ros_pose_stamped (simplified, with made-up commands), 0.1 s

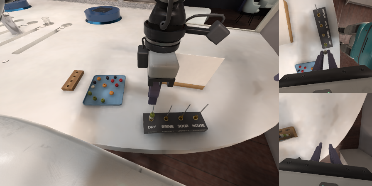R 599 -396 177, 0 0 -100, -24 -97 0, 30. L 339 54 184, 0 1 -100, -95 -30 0, 17. Base. Head 20 51. Camera 142 26 443, 60 22 -77, 34 -94 0
right_pose: {position: {x: 0.5990, y: -0.3956, z: 0.1770}, orientation: {x: 0.993, y: -0.120, z: 0.002, w: 0.001}}
right_gripper: {position: 0.0299}
left_pose: {position: {x: 0.3387, y: 0.0542, z: 0.1843}, orientation: {x: -0.806, y: 0.592, z: 0.003, w: 0.004}}
left_gripper: {position: 0.0171}
base: {forward: 0.0000, left: 0.0000, turn_left: 0.000}
head: {pan: 0.347, tilt: 0.883}

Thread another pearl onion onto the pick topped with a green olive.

right_pose: {position: {x: 0.5990, y: -0.3953, z: 0.1772}, orientation: {x: 0.993, y: -0.120, z: 0.002, w: 0.000}}
left_pose: {position: {x: 0.3372, y: 0.0509, z: 0.1849}, orientation: {x: -0.806, y: 0.592, z: 0.001, w: 0.001}}
left_gripper: {position: 0.0127}
base: {forward: 0.0000, left: 0.0001, turn_left: 0.000}
